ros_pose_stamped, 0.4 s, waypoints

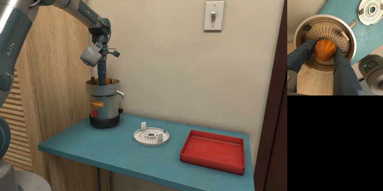R 635 -17 216, 1 1 -100, -93 -36 -1, 56. Camera -249 -461 439, 92 26 -28, 27 -96 0
pose: {position: {x: 0.6350, y: -0.0169, z: 0.2164}, orientation: {x: -0.825, y: 0.565, z: -0.001, w: 0.005}}
gripper: {position: 0.0561}

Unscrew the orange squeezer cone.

pose: {position: {x: 0.6519, y: -0.0333, z: 0.2161}, orientation: {x: -0.983, y: 0.184, z: -0.003, w: -0.001}}
gripper: {position: 0.0468}
